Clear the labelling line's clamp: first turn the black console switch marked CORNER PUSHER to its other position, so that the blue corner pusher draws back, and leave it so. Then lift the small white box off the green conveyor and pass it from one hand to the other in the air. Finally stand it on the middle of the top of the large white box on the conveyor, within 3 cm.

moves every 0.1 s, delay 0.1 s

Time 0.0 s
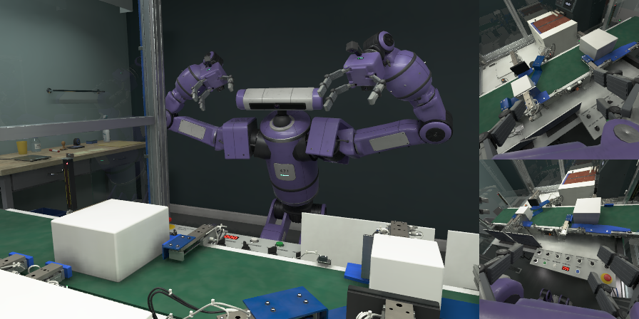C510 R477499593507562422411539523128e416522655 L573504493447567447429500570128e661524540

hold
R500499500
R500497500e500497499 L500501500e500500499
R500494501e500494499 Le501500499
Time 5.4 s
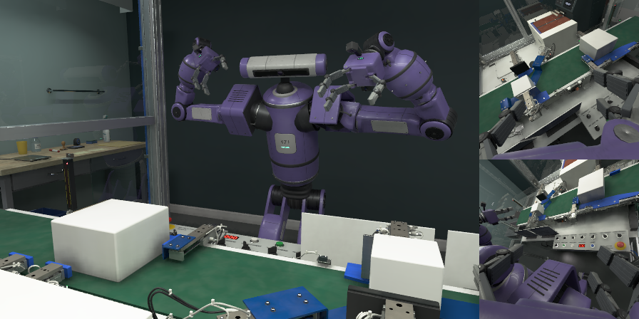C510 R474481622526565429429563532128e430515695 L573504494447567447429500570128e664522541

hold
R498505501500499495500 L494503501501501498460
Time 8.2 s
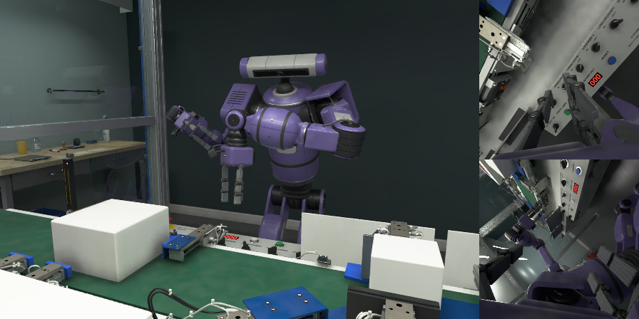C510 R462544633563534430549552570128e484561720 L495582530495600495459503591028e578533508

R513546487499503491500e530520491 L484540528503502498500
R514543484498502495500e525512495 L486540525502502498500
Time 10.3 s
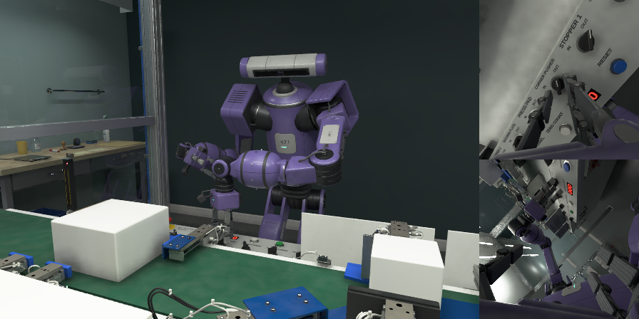C510 R473575621564520425558551563128e504577711 L487620545500600500463500593027e567553518

L500500500500493500500
L500500500500487500500
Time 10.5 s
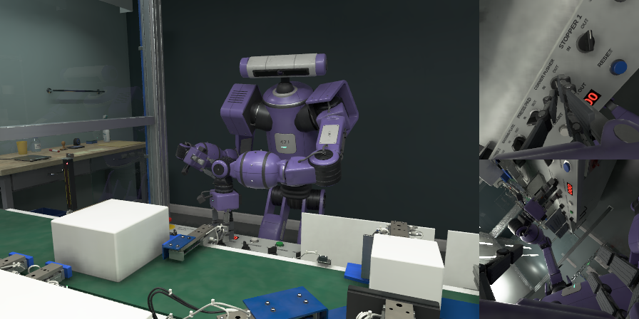C510 R473575621564520425558551563128e504577711 L487620546500600500463500593008e567554518

L500500501500484500500
L500500501500482500500
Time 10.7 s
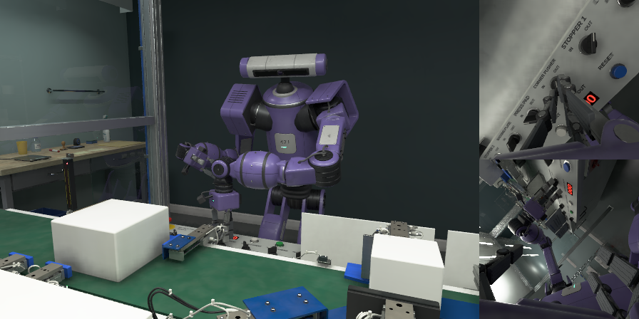C510 R473575621564520425558551563128e504577711 L487620546500600500452500587009e567555519

L499500501500480500500
L499500501500480500500
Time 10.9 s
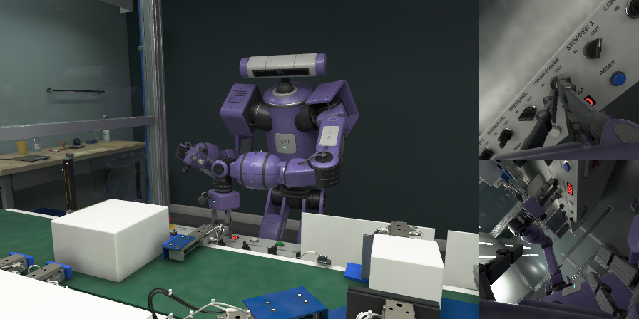C510 R473575621564520425558551563128e504577711 L486620546500600500440500580009e567557520

L499500501500481500500
L499500500499481500500
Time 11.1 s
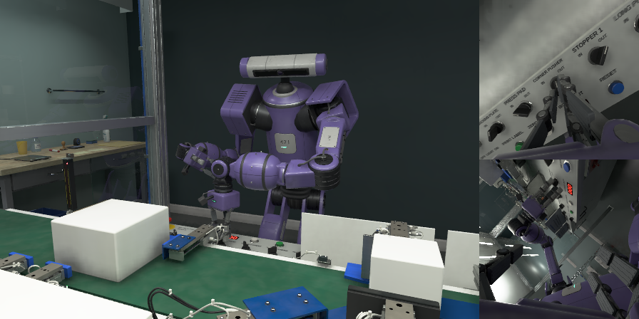C510 R473575621564520425558551563128e504577711 L486620547499600500431499572009e567558520

L499500500499481500500
L499500500500481500500
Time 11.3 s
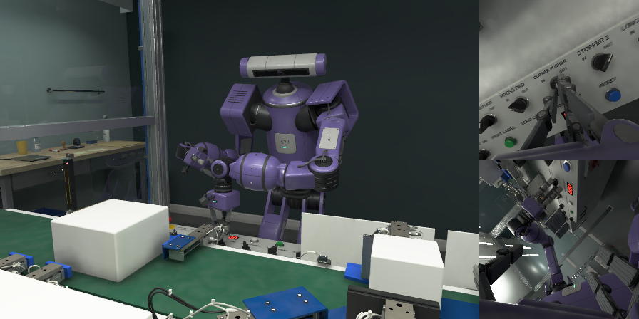C510 R473575621564520425558551563128e504577711 L486620547499600500419500558009e566560521

L499500500500481500500
L499500500500480499500
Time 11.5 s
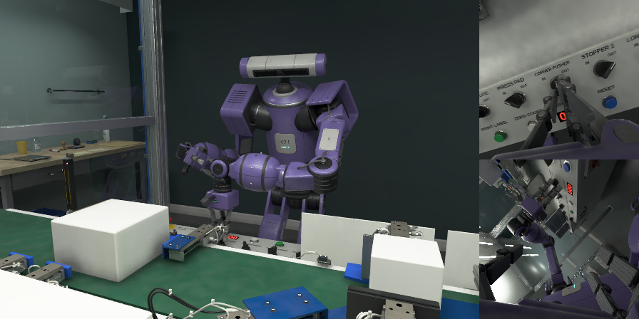C510 R473575621564520425558551563128e504577711 L485620547499600500411499546009e566561522

L499500500500480499500
L499500500500481500500
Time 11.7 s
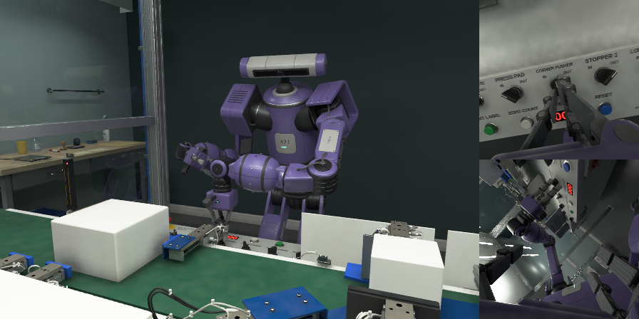C510 R473575621564520425558551563128e504577711 L485620548500600500406500535009e566562523

L499500499499481500500
L499500499499481500500
